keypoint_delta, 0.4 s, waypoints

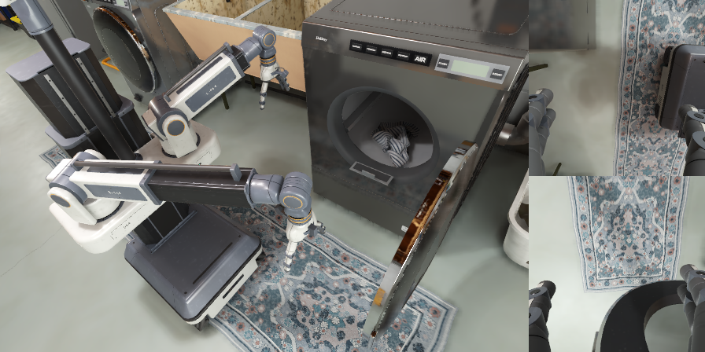R -20 787 450, 0 100 0, 65 0 76, 126, tips 0 -75 146, 12 74 147, -12 74 147. L -82 730 1114, 0 100 0, -65 0 -76, 126, tips 0 75 145, 12 -74 147, -12 -74 147. Camera 1504, -12 73 68, 99 16 0

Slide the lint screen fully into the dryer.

R500543500501500500501499500 L499542500501501501501501501
